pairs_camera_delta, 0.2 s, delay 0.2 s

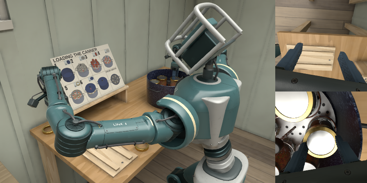R 273 -109 1584, -2 90 44, 44 -39 81, 58. L -309 128 861, -1 89 45, -65 -35 67, 74. Base. Camera 765, 1 -89 -45

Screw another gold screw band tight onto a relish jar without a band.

R: position x=+1 y=-1 z=-1 rotation rx=+0.2 ry=+0.2 rz=+0.0 grip=+1 | L: position x=+0 y=-1 z=+0 | base forward=+0 left=+0 turn_left=+0.0
